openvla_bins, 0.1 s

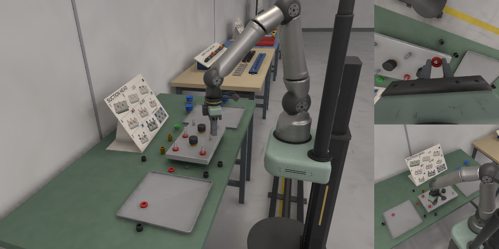R 110 26 1172, 5 90 44, 6 43 -90, 27. Base. Camera 700, -5 -90 -44

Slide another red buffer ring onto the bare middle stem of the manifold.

127 120 145 128 128 128 0 128 128 128
